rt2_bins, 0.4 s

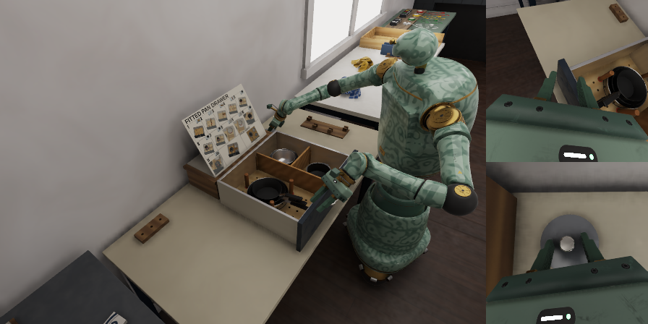R 658 -418 756, 48 -22 -85, -41 -91 0, 52. L 552 380 949, 71 21 -67, 26 -96 -2, 40. Base. Camera 774 1116 1768, 3 -78 -63, -100 2 -8

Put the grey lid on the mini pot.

0 129 127 124 128 128 128 134 128 128 128 128 128 128 163 128 128 128
